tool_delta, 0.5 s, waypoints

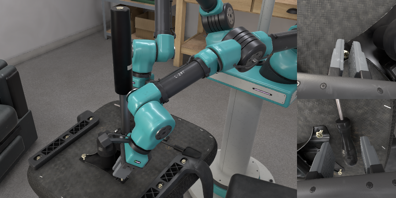R -32 598 942, -6 98 -17, 58 17 79, 45. L -80 624 615, -52 85 -7, -13 1 99, 12. Camera 1450, 0 53 85, 100 0 0

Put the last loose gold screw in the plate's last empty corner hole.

R500500500 L497500504500500500495
